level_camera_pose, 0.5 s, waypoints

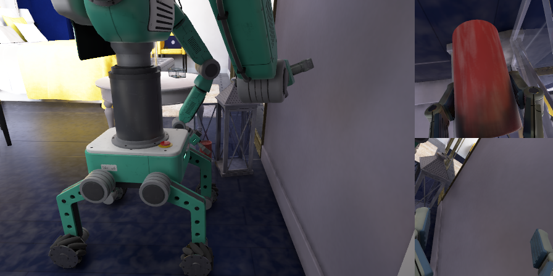R 180 90 649, 39 7 92, 85 -42 -33, 116. L 2 601 1342, 69 71 14, -20 0 98, 63. Base. Camera 741, 0 37 93, 100 -1 0
R545522412539507592585458467116 L500650586569571514480500598063 B500500500

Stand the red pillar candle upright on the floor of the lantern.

L527658592569571515479500598050
